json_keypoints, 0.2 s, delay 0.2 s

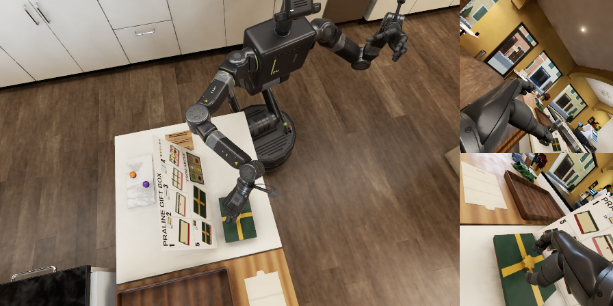R 599 -522 919, 6 -9 -99, 46 -88 11, 50, tips 15 12 125, 24 76 126, 7 77 125, -10 40 64, -21 39 59. L 358 225 1232, 9 -99 5, -96 -10 -25, 96, tips 15 12 123, 21 -106 124, 4 -106 125, -13 -107 122, -28 -104 102. Base. Camera 799 -612 1940, -40 17 -90, 46 89 -4
{"right": {"points": [591.4, -511.3, 1038.4, 582.6, -491.7, 915.4, 614.6, -552.9, 922.9], "thumb": [15.2, 12.0, 124.8], "index": [24.1, 76.5, 125.5], "middle": [6.5, 76.6, 125.4], "ring": [-9.7, 39.9, 64.0], "little": [-21.2, 39.1, 58.9]}, "left": {"points": [348.1, 344.2, 1225.2, 302.6, 219.2, 1217.4, 414.4, 230.5, 1246.2], "thumb": [15.0, 12.0, 123.1], "index": [21.1, -105.7, 124.2], "middle": [4.0, -106.2, 125.3], "ring": [-12.6, -106.9, 121.5], "little": [-28.1, -104.4, 102.2]}, "base": [0.0, 0.0, 0.000]}

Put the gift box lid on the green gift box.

{"right": {"points": [547.5, -506.7, 1105.4, 550.9, -493.4, 981.9, 580.1, -550.3, 993.7], "thumb": [15.2, 16.3, 124.6], "index": [24.1, 76.7, 125.5], "middle": [6.6, 76.8, 125.3], "ring": [-9.8, 39.9, 66.0], "little": [-20.9, 39.1, 58.9]}, "left": {"points": [347.8, 344.7, 1225.1, 302.3, 219.7, 1217.2, 414.1, 231.0, 1246.3]}, "base": [0.1, 0.0, 0.000]}
